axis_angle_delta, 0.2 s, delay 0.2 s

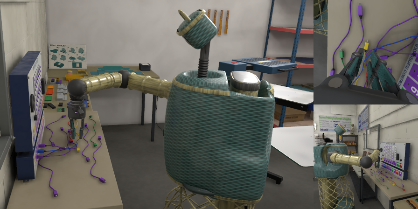R 626 11 82, -2 7 -100, 94 33 0, 21. Base. Camera 46 1353 694, 14 -95 -30, -99 -16 5

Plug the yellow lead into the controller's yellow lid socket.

position: -0.3 -0.5 -3.3; rotation: -0.08 -0.07 0.99 4.5
base: 0.0 0.0 0.0
